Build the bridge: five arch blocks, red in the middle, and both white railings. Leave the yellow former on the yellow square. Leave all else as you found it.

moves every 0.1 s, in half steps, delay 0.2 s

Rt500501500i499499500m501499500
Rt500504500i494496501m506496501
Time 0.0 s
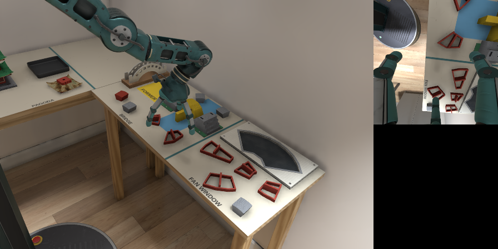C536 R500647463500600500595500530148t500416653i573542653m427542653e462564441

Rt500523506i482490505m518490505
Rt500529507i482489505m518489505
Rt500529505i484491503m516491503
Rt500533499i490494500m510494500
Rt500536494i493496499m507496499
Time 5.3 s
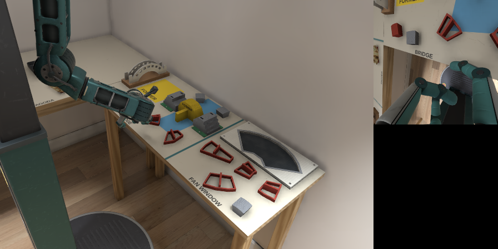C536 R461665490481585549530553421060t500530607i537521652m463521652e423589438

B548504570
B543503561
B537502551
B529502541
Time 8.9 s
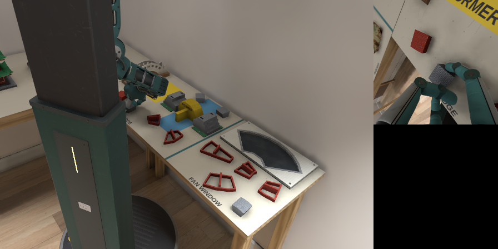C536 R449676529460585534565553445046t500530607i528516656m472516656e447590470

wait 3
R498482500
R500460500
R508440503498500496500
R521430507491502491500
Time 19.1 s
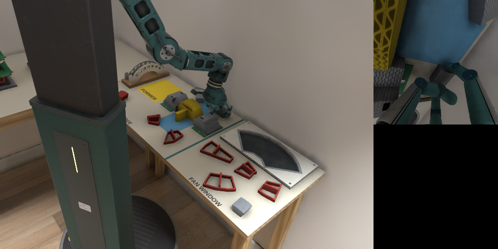C536 R548678524532591524574459554046t500530607i528516657m472516658e487596492

R462436503489444509500
R460456505488436505500
R460474505488432501500
R460480505490432497500
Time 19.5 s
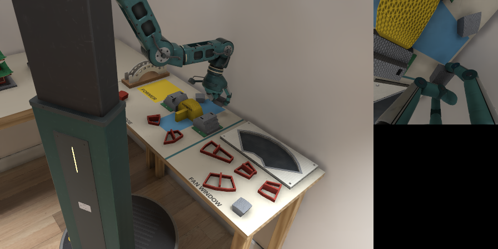C536 R543664525522594526560466573046t500530607i528516657m472516658e483597491

R460482503488434495500
R456482503482434495500
R454482503478434496500
R450482504474436496500
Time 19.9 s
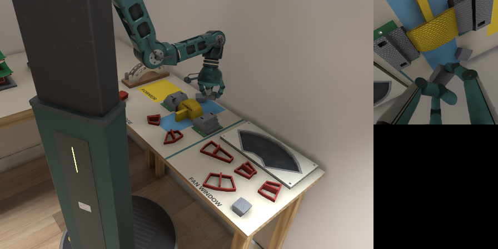C536 R535659525511596526519472594046t500530607i528516657m472516658e477600491

R446482506470438498500
R446480508466440500500
R446482508468442500500
R450486508472446498500
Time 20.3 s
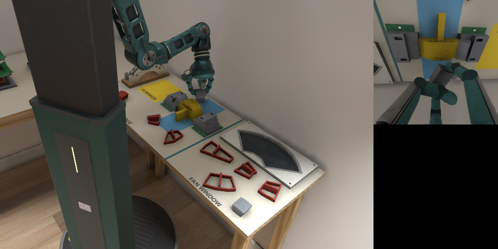C536 R524655526504599511474490596046t500530607i528516657m472516658e470601491

R460502505482458495500
R474516502490472497500
R488516501496486498500
hold
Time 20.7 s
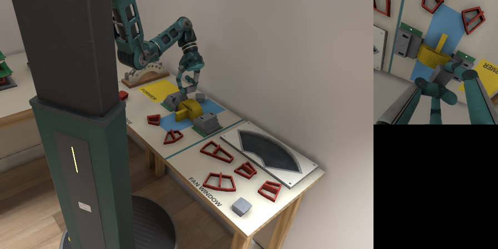C536 R514653527505600493441509580046t500530607i528516657m472516658e464602491

hold
hold
hold
R500510500500500498500
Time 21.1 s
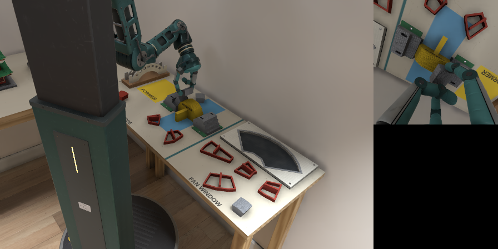C536 R513655527506599491436511576046t500530607i528516657m472516658e462603490

R500522500
R498528500500500498500
R500524500500500498500
R500520500
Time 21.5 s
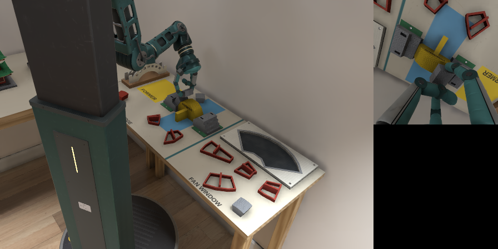C536 R513657527507599491436511576046t500530607i528516657m472516658e462603490

R500516500
R500510500
hold
R500502500
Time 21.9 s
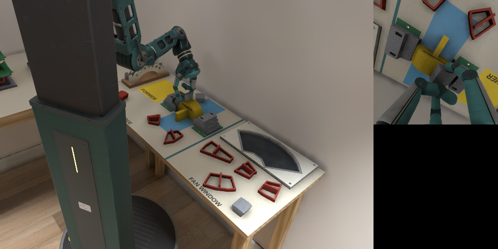C536 R513662527508599491436512576046t500530607i528516657m472516658e462603490

hold
Ri508505500m492505500
Ri513508500m487508500
Ri514508500m486508500
Ri508505499m492505499
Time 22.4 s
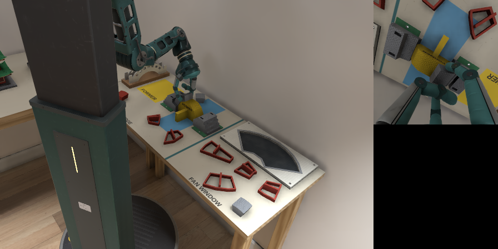C536 R513662527508599491436512576050t500530607i530517657m470517658e462603490

Ri501500497m499501497
hold
Ri498499497m502499497
Ri498499498m502499498
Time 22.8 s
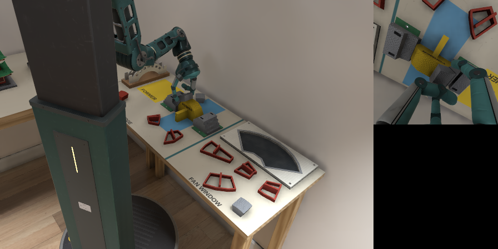C536 R513662527508599491436512576064t500530607i539523656m461523656e462603490

Rm502499498
hold
Ri500500499
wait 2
R500474498
R503450492
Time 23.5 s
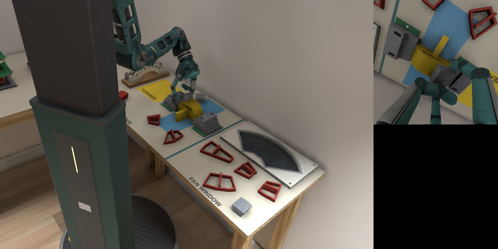C536 R513662527508599491436512576060t500530607i537521653m463521653e462603490

R513442463498500498500
R525454428494500494500
R535474397491498493500
R542490383489498493500
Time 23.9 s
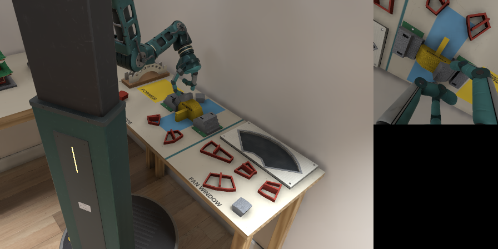C536 R514654524508599491436512576060t500530607i537521652m463521653e461603488

R543498375489498493500
R543500377489498491500
R541502377489496491500
R543502377489496491500
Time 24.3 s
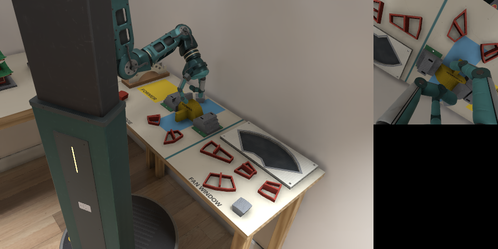C536 R522651501513598485436520574060t500530607i537521652m463521653e456605478

R543502375489498491500
R543502377489498489500
R545500376489498489500
R545500376489498491500
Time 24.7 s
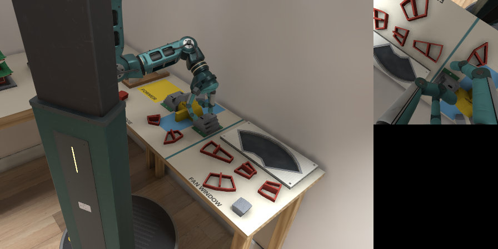C536 R530651476518596479436528571060t500530607i537521652m463521653e449605473

R545502376491498491500
R543502377491496489500
R543502377489496489500
R545500376489498489500
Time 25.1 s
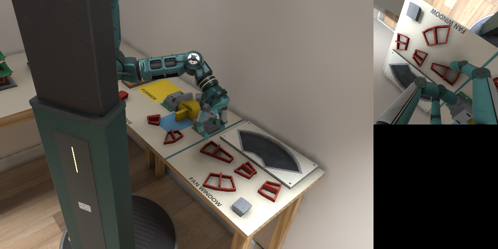C536 R539651450524593473437536569060t500530607i537521652m463521653e448605474

R545502376489498491500
R545502376491498491500
R545508378491498491500
R542518385491498491500
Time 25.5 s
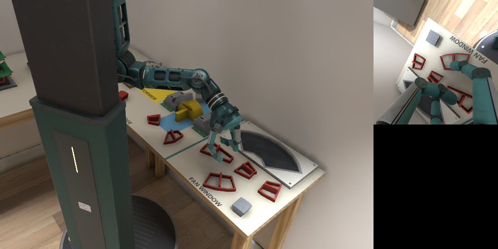C536 R548651425531590468438544565060t500530607i537521652m463521653e456605473

R534540409491498493500
R524558440496498494500
R512560471498498496500
R505548490
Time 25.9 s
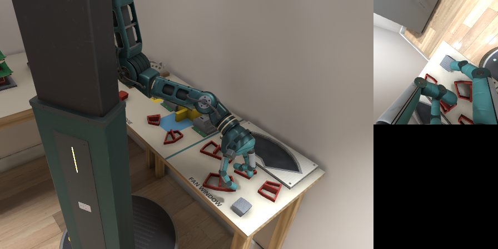C536 R556655402536586463440551561060t500530607i537521652m463521653e468603466

R502528500
hold
hold
hold
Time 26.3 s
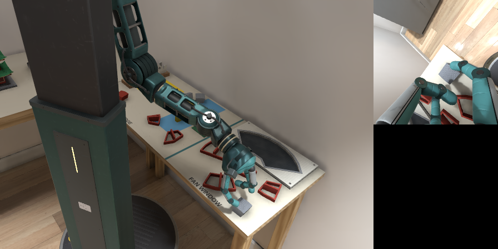C536 R557665398537585463440553560060t500530607i537521652m463521653e472602462

R500500500
hold
hold
hold
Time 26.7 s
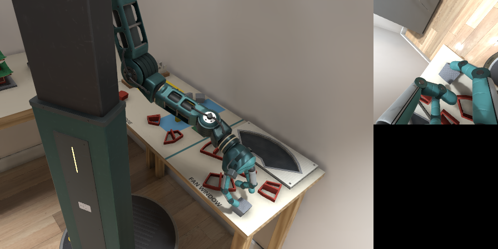C536 R557665398537585463440553560060t500530607i537521652m463521653e472601462

R498512500
R498522500500502500500
R496530500
R498528500
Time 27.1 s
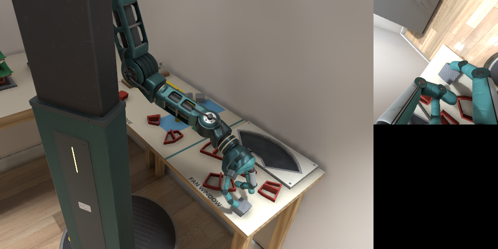C536 R557666398537585462440553560060t500530607i537521652m463521653e473601462

R498530500
R500526500
R500526500
R500522502
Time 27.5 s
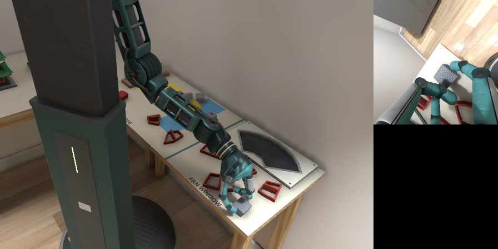C536 R557672398537585462440553560060t500530607i537521652m463521653e475601461

R500514502
hold
hold
hold
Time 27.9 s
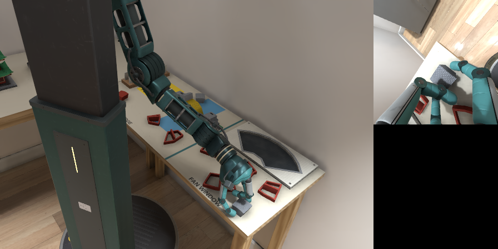C536 R557676398537585462441553560060t500530607i537521652m463521653e478599459

R500490498
R500480498
R500472500
R500470502
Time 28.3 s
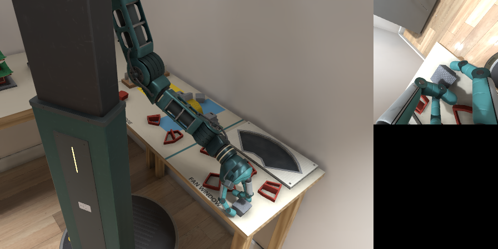C536 R557675398537585462441553561060t500530607i537521652m463521653e478600459

R500470500
R500472500
R500472500
R500476500
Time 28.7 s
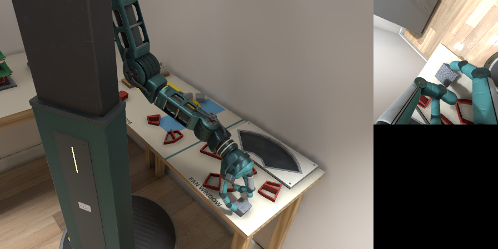C536 R557669398537585462441553561060t500530607i537521652m463521653e474601461

R500484500
hold
hold
hold
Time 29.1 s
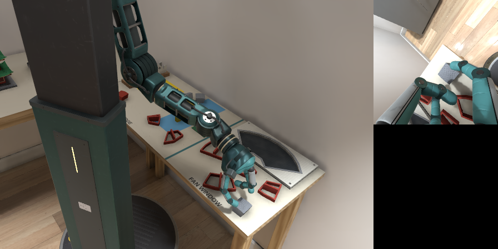C536 R557665398537585462441553561060t500530607i537521652m463521653e472602462

hold
R500498498502502502500
R500494498506502506500
R502492498509500509500
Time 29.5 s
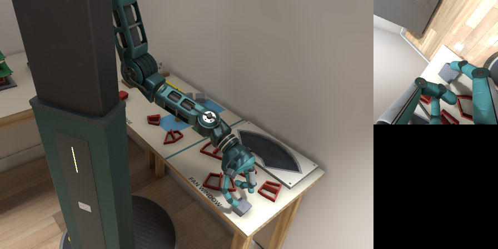C536 R557665398537585462440553561060t500530607i537521652m463521653e472602463

R502496498509498509500
R502504498511500509500
R502508500511500509500
R502506500507500508500
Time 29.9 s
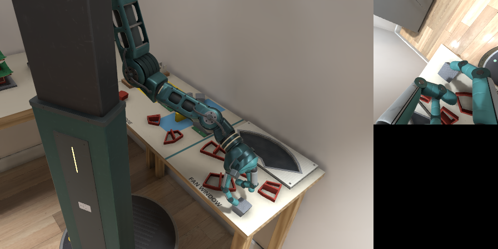C536 R557664398532589467438546564060t500530607i537521652m463521653e474601461

hold
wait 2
R500500500
hold
hold
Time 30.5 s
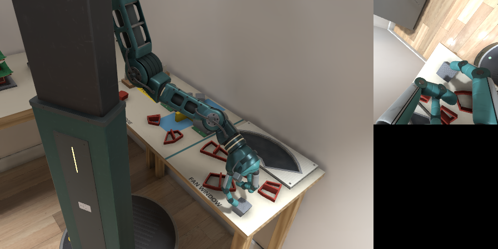C536 R557665398528591471436541565060t500530607i537521652m463521653e476600460

hold
R500516500
R500534500
R500542500500498500500
R500540500
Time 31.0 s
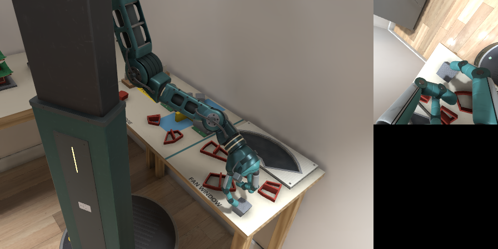C536 R557666398528591471436541565060t500530607i537521652m463521653e476600459

R500534500
R500528500
R500516500
hold
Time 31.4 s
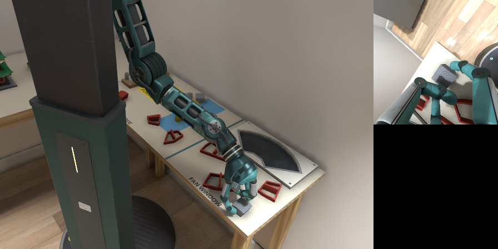C536 R557674398528591471436541565060t500530607i537521652m463521653e480598457

hold
hold
Ri490494501m510494501
Ri492496503m508496503
Ri492496503m508496503
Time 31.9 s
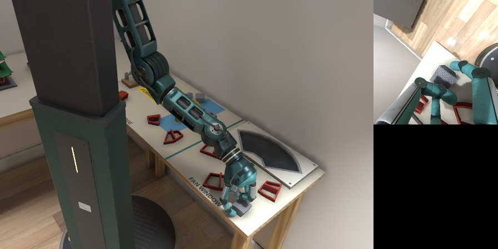C536 R557676398529591471436541565060t500530607i537521652m463521653e481598456

Ri491495502m510494501
Ri489494500m512493499
Ri488493499m513492498
Ri486492497m514492497
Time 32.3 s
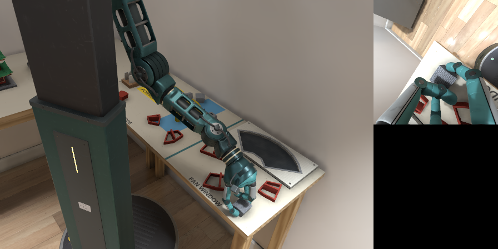C536 R557676398529591471436541565047t500530607i529517656m472516656e481598456

hold
R500502500
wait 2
R500488500
R500474500
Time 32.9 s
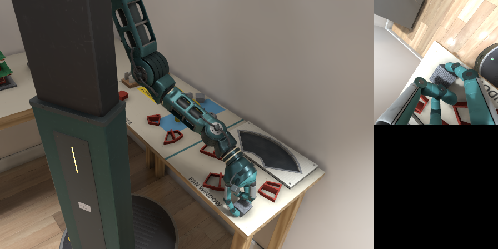C536 R557676398529591471436541565046t500530607i528516657m473516657e481598456

R498460502
R495452508502500502500
R490444533506502506500
R486446561513502511500
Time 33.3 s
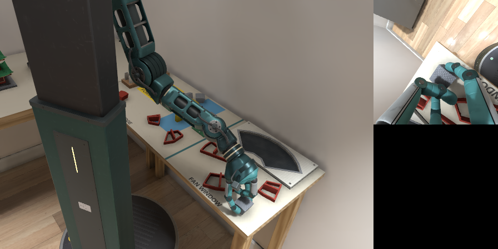C536 R557671398529591471436541565046t500530607i528516658m473516658e478599458

R480464592517500519500
R476484608522500523500
R472496618524502524500
R471500620526504524500
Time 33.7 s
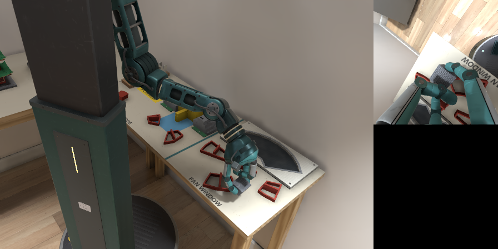C536 R554661409522595478434531568046t500530607i528516658m473516658e472602464

R471500620526504524500
R470502618526504524500
R472502618526502524500
R472500618526502524500
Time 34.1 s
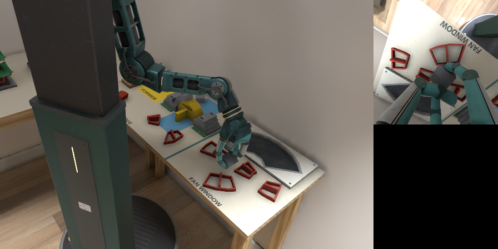C536 R548661434506600494432508573046t500530607i528516658m473516658e470603469

R472500618526504524500
R473500620526504524500
R473502620526504524500
R472502618526504524500
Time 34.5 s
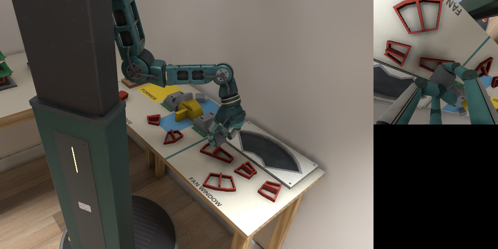C536 R542661459489599512433484573046t500530607i528516658m473516658e471603472

R472502618528504524500
R472502618528504522500
R474504614526504520500
R475506602522504521500
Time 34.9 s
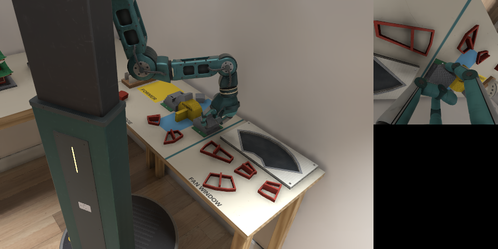C536 R536661484474592529439461569046t500530607i528516658m473516658e474602476

R483516573517504515500
R491526543511502509500
R497522516
hold
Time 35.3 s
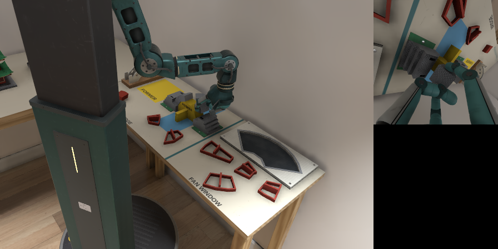C536 R530662505463582543447443563046t500530607i528516658m473516658e477601479

R502502500
hold
R500500500
hold
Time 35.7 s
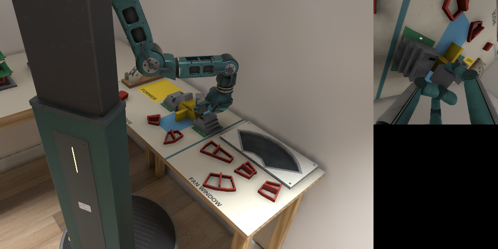C536 R530665507462581545448441562046t500530607i528516658m473516658e478601479

hold
R500512500
R502522500
R502526500
R502522498
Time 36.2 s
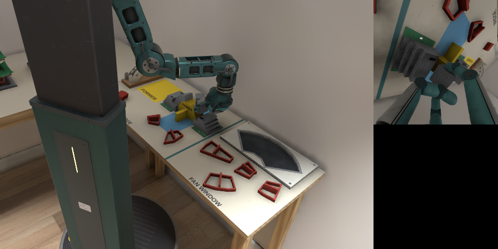C536 R530666507462581545448441562046t500530607i528516658m473516658e478601479

R500520498500498498500
R500518500
hold
hold
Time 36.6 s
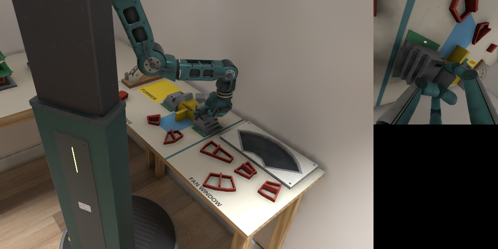C536 R530670507462581545447441561046t500530607i528516658m473516658e479600480

hold
hold
Ri507504500m492505500
Ri511506500m487508500
Ri514508500m487508500
